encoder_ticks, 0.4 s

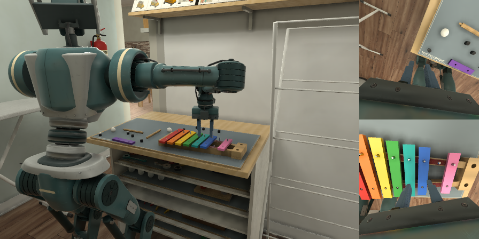R joints 75 96 -91 125 -98 77 25, 298 -412 89, 0 0 -100, 8 -100 0, 40. L joints 73 59 -78 135 -98 94 -106, 318 202 129, 0 0 -100, 0 -100 0, 28. Torso joints 351. Base. Camera -698 -621 460, 91 30 -29, 30 -95 -2
2907,3144,1012,3473,934,2919,2333,40,2875,2723,1162,3582,930,3117,844,28,351,0,0,2048

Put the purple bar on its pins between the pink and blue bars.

2981,2957,934,3590,886,2961,2408,40,2869,2724,1164,3582,926,3117,842,28,353,0,0,2048
